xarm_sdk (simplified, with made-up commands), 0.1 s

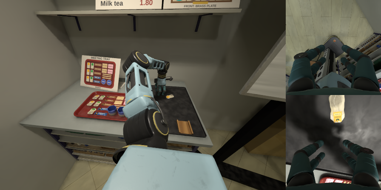R 2 -746 862, 1 1 -100, -29 96 0, 46, tips 19 -31 131, 19 31 131, -19 31 131, -19 -31 131. L 265 288 1070, 0 0 -100, 71 -70 0, 40, tips 19 28 131, 19 -28 131, -19 -28 131, -19 28 131. Base. Head -83 37. Camera 61 -88 1315, 10 -79 -60, -99 -12 0
right.set_servo_cartesian([1.7, -746.0, 862.0, 179.8, 0.4, -162.9])
right.set_gripper_position(347)
right.move_thumb(18.7, -31.1, 130.9)
right.move_index(18.6, 30.7, 131.2)
right.move_middle(-18.6, 30.6, 131.0)
right.move_ring(-18.6, -30.9, 130.9)
left.set_servo_cartesian([264.8, 287.9, 1070.2, -179.9, -0.2, 45.6])
left.set_gripper_position(302)
left.move_thumb(18.6, 27.8, 131.3)
left.move_index(18.6, -28.1, 130.9)
left.move_middle(-18.6, -28.0, 130.9)
left.move_ring(-18.6, 28.0, 130.9)
base.move(0.0, 0.0, 0.0)
head.move(-83.1, 36.8)

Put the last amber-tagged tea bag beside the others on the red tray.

right.set_servo_cartesian([-64.1, -759.5, 857.5, 180.1, -0.3, -159.0])
right.set_gripper_position(350)
right.move_thumb(18.7, -31.2, 130.9)
right.move_index(18.6, 31.0, 131.3)
right.move_ring(-18.6, -31.3, 131.0)
left.set_servo_cartesian([264.6, 287.7, 1070.3, -179.8, -0.4, 45.6])
left.set_gripper_position(303)
left.move_thumb(18.6, 28.0, 131.3)
left.move_index(18.6, -28.3, 131.5)
left.move_middle(-18.6, -28.2, 131.5)
left.move_ring(-18.6, 28.2, 131.5)
base.move(0.0, -0.1, 0.0)
